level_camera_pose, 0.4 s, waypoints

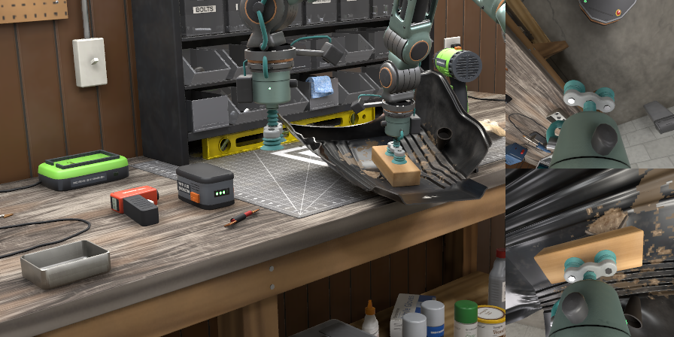R 295 415 1729, -2 99 15, -14 -16 98, 40. L 19 238 1113, 0 100 0, -11 0 -99, 40. Camera 462, -1 24 97, 100 4 0
R574604682498599515486484598040 L505560528500600500489500401040

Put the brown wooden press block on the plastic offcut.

R573596681498599515486484598040
